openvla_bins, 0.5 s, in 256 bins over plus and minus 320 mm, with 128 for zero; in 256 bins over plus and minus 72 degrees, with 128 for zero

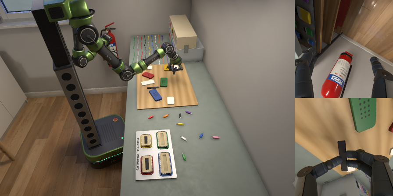R 219 -220 1535, 4 52 86, -94 -27 21, 7, tips 0 -12 129, 12 12 131, -12 12 131. L -376 -427 1933, 23 35 91, -87 49 3, 126, tips 0 75 145, 12 -74 147, -12 -74 147. Base. Camera 1813, -6 -74 -67

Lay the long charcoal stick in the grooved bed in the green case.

143 145 100 178 180 205 0 128 129 127 128 127 128 128 127 128 128 128 128 128 128 128 255 128 128 128 128 128 128 128 128 128 128 128 128
